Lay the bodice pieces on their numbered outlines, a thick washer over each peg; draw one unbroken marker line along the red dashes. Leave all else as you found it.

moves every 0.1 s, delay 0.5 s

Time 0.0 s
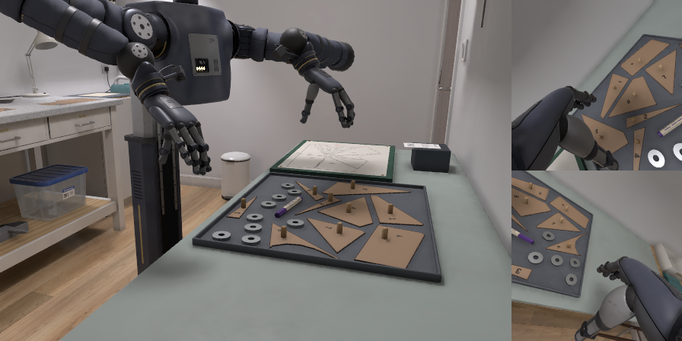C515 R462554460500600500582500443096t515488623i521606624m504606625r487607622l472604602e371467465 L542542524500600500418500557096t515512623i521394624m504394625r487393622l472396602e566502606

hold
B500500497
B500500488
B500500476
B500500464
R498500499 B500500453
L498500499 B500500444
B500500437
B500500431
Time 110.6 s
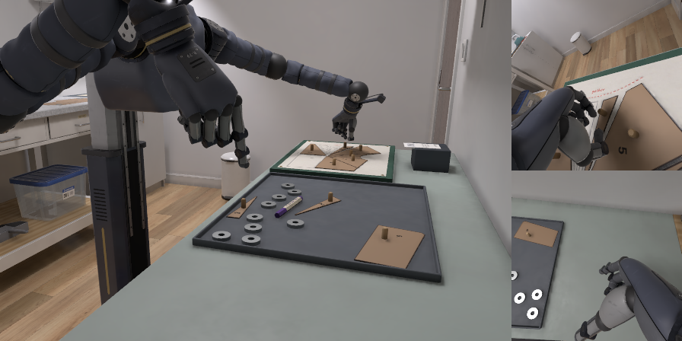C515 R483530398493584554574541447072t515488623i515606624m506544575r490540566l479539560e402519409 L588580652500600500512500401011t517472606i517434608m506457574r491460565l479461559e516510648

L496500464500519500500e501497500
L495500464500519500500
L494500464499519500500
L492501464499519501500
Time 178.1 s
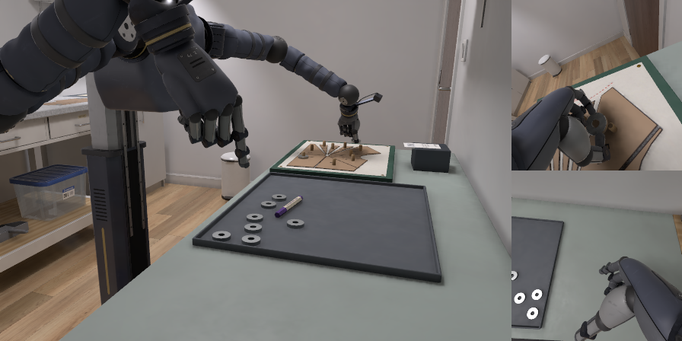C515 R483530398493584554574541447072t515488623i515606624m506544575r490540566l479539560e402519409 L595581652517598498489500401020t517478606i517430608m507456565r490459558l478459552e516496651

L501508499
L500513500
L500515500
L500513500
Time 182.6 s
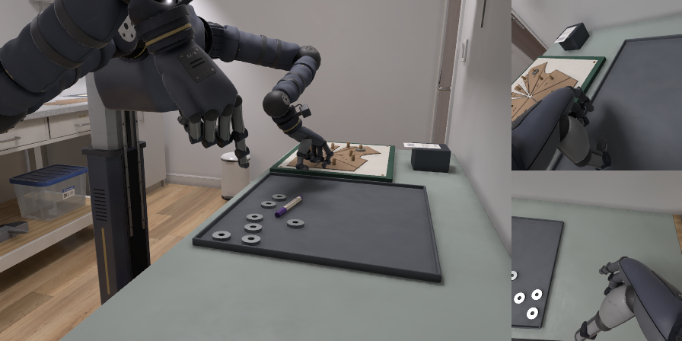C515 R483530398493584554574541446072t515488623i515606624m506544575r490540566l479539560e402518409 L538580541509598485412501452032t516485608i516421608m507456574r490460566l478461559e541506605

L477507476500506500500
L485513484499504500500
L493515493499502500500
L497512499
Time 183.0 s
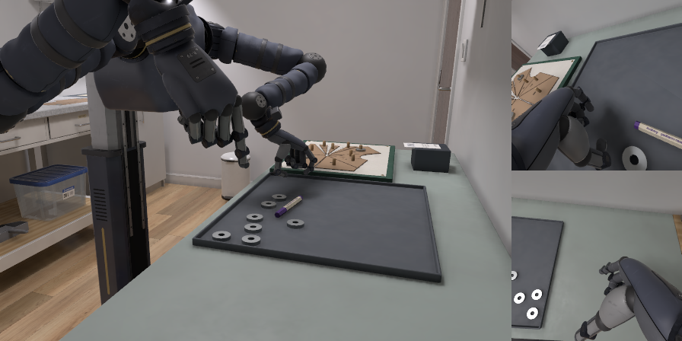C515 R483530398493584554574541447072t515488623i515606624m506544575r490540566l479539560e402518409 L522580524506599484406500466032t516485608i516421608m507456574r490460566l478461559e541512584

L500506500
L500502500
hold
hold
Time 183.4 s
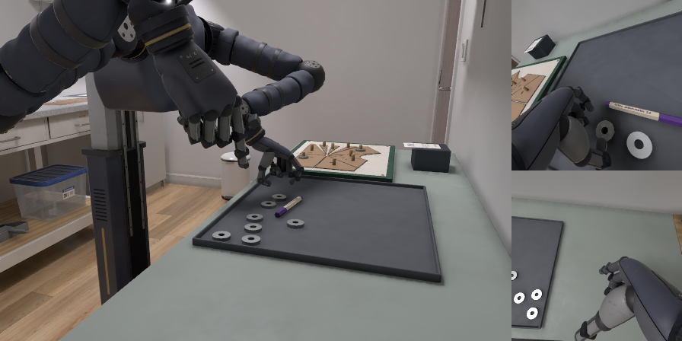C515 R483530398493584554574541447072t515488623i515606624m506544575r490540566l479539560e402518409 L514585516505598483404500472032t516485608i516421608m507456574r490460566l478461559e538518574

L500506500
L500512500
L500514500
L500513500
L500508500500501500500
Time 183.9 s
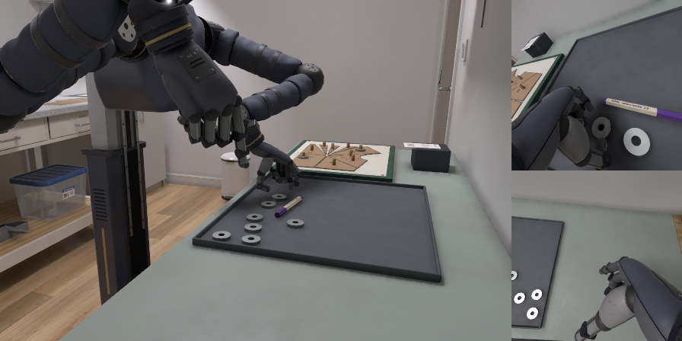C515 R483530398493584554574541447072t515488623i515606624m506544575r490540566l479539560e402519409 L514587516505598483404500472032t516485608i516421608m507456574r490460566l478461559e537519575

hold
hold
Lt500497499i501504499
Lt500495499i501505499
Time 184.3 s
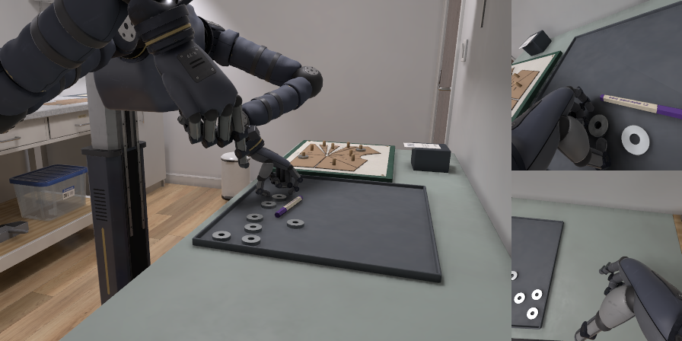C515 R483530398493584554574541447072t515488623i515606624m506544575r490540566l479539560e402519409 L514592516505598483404500472032t516485608i516421608m507456574r490460566l478461559e536522575

hold
Lt500495500i500505500
Li500505500
Li500505500
Lt500501500i500501500
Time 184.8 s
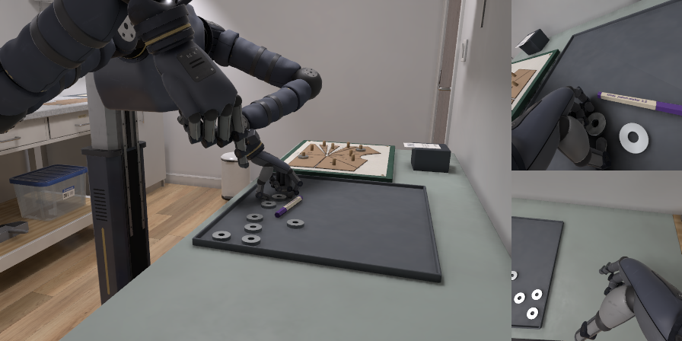C515 R483530398493584554574541447072t515488623i515606624m506544575r490540566l479539560e402519409 L514593516505598483404500473029t516483607i516423608m507456574r490460566l478461559e536522575

Lt500500499i500502499m500500499r500500499
Lt500498499i501503499m500500497r500500497l501500497
L500495500
L500488500t500496499i500504499m500500497r500500497
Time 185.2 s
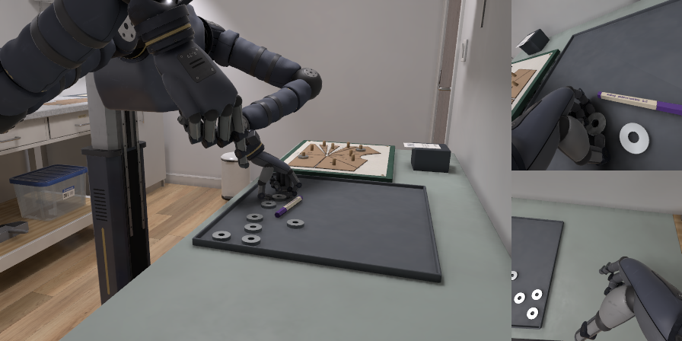C515 R483530398493584554574541447072t515488623i515606624m506544575r490540566l479539560e402519409 L514593516505598483404500473021t516479607i517429608m507456574r490460566l478461559e536522575

L500479500i500505499m500500497r500500497l500500498
L500473500m500500497l500500498
L504474502m500500497r500500497l500499498
L509480505m500500497r500499498l500499498
L519489511
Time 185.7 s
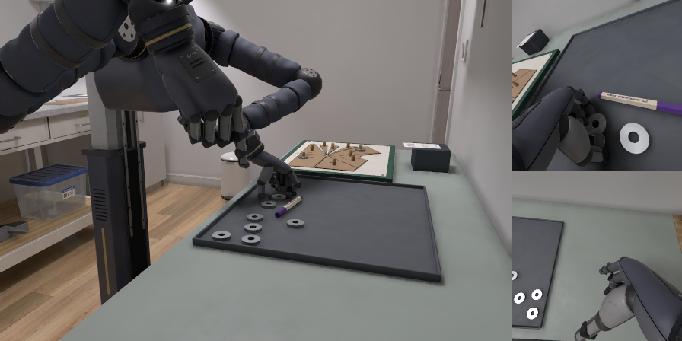C515 R483530398493584554574541447072t515488623i515606624m506544575r490540566l479539560e402519409 L514591516505598483404500473020t516478606i517430607m507456571r490460563l479461557e537521575

L529496518m500500498r499499499l500499498e508483531
L537499525e507480540
L541500529500501500500r500499499e504479546
L540500531e500482549
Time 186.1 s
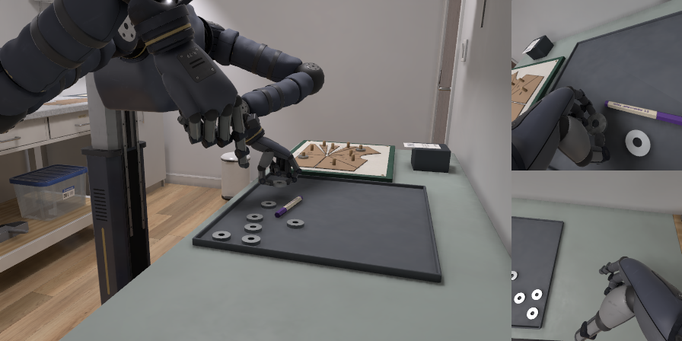C515 R483530398493584554574541447072t515488623i515606624m506544575r490540566l479539560e402519409 L515581517505598483404500473020t516478606i517430608m507456567r490460560l479460554e539516577

L538499532500501500500e496483547
L535499533e493484545
L533500535e490486544
L530500536500501500500e487487543
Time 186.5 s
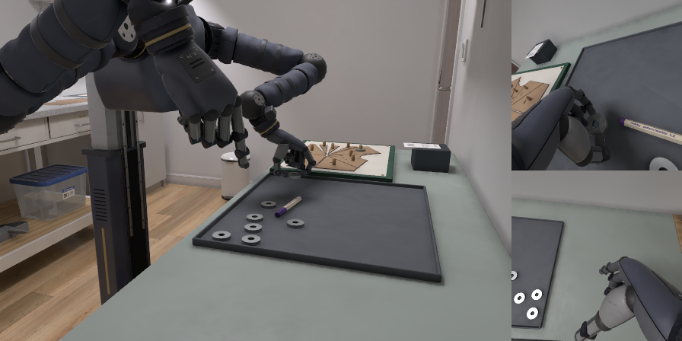C515 R483530398493584554574541447072t515488623i515606624m506544575r490540566l479539560e402519409 L529579525505598483404500473020t517478606i517430608m507456565r490459558l478459552e542508594

L526499537e484489541
L523499538e482490539
L521500539e480491538
L518500540500501499500e478492535
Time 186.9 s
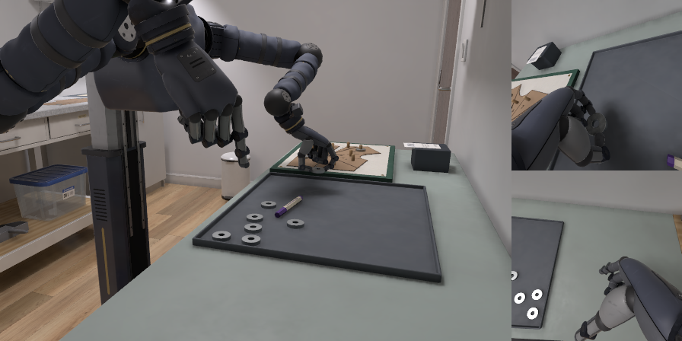C515 R483530398493584554574541447072t515488623i515606624m506544575r490540566l479539560e402519409 L545579539504599483403500475020t517478606i517430608m507456565r490458558l478459552e539501615

L516499541e475492536
L513499542e472495535
L510500543500501500500e470495533
L506500544e466499532
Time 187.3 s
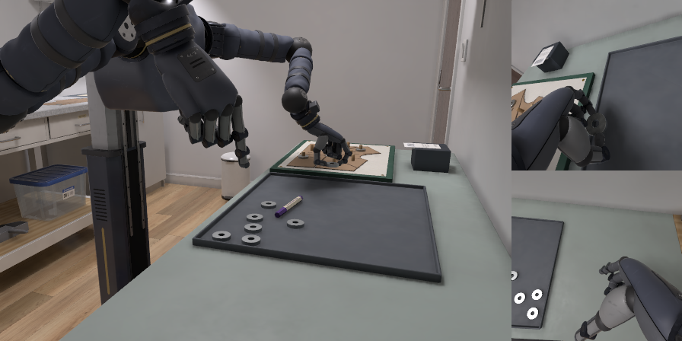C515 R483530398493584554574541447072t515488623i515606624m506544575r490540566l479539560e402519409 L557579555504599483403500476020t517478606i517430608m507456565r490458558l478459552e532496632

L504500544e463500532
L502500543
L500501538500501500500
L499504527
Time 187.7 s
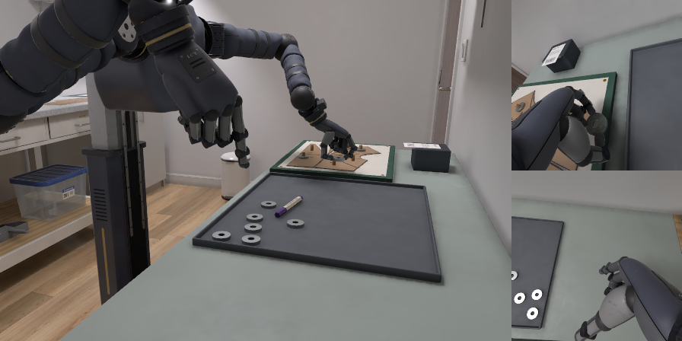C515 R483530398493584554574541447072t515488623i515606624m506544575r490540566l479539560e402518409 L563579574504598483403500477020t517478606i517430608m507456565r490458558l478459552e520494647

L499506516
L499504507
L500501502
hold
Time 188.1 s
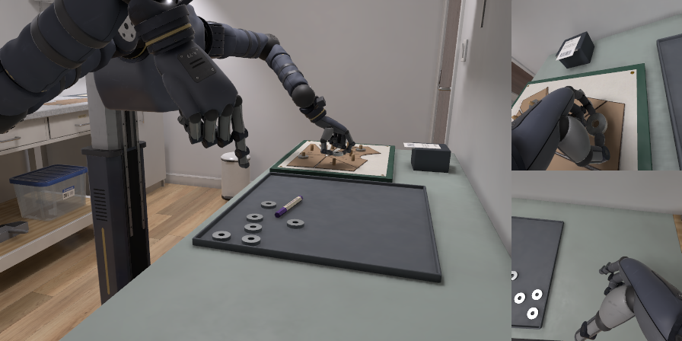C515 R483530398493584554574541447072t515488623i515606624m506544575r490540566l479539560e402519409 L565579593504598483402500478020t517478606i517430608m507456565r490458558l478459552e505493659

hold
L499500495
L499500490
L498500488
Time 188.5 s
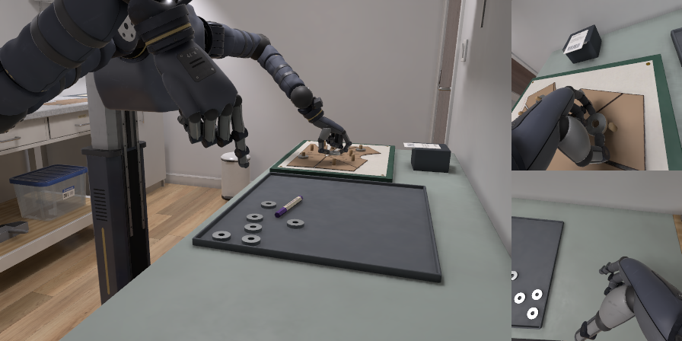C515 R483530398493584554574541447072t515488623i515606624m506544575r490540566l479539560e402519409 L565581599504598483402500479020t517478606i517430608m507456565r490458558l478459552e502494661

L498500489
L499503493
L499507497
L499513500
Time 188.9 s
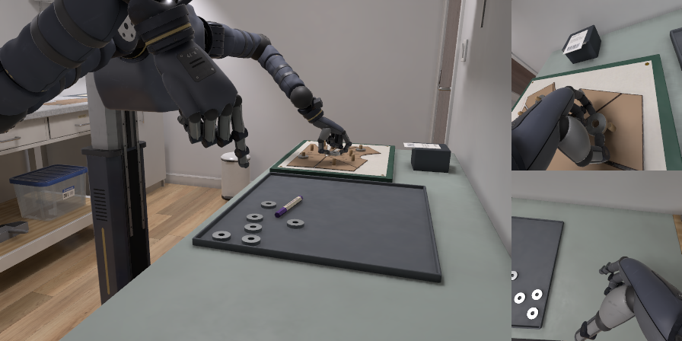C515 R483530398493584554574541446072t515488623i515606624m506544575r490540566l479539560e402519409 L565581597504598483402500479020t517478606i517430608m507456565r490458558l478459552e503494660

L500516500
L500514500
L500509500t500498500i500504499
L500505501t500499500i500501500
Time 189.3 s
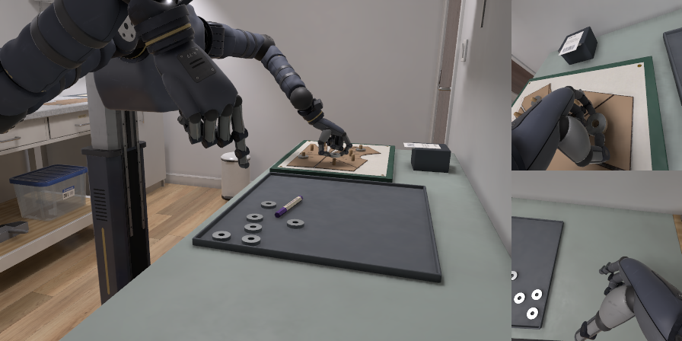C515 R483530398493584554574541447072t515488623i515606624m506544575r490540566l479539560e402519409 L564583593504599483402500479020t517478606i517430608m507456565r490458558l478459552e506494658

Lt500501500i500499500
Lt500502500i500498500
L500500500t500503500i500497500
hold
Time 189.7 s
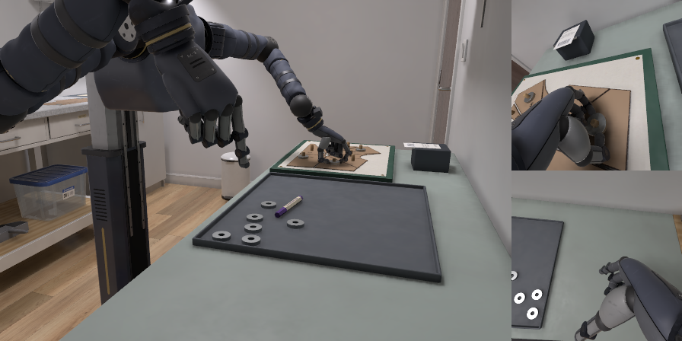C515 R483530398493584554574541447072t515488623i515606624m506544575r490540566l479539560e402519409 L564589593504599483402500479020t517478607i517430608m507456565r490458558l478459552e509496657

L500499500
L500494500
L500488499t499504500i499496499m500500503r500500502l500500502
L500482497t499504501i499495500m500501506l500501504
L500479492m500500506r500503504
L501485481m500500505r500503504l500500503
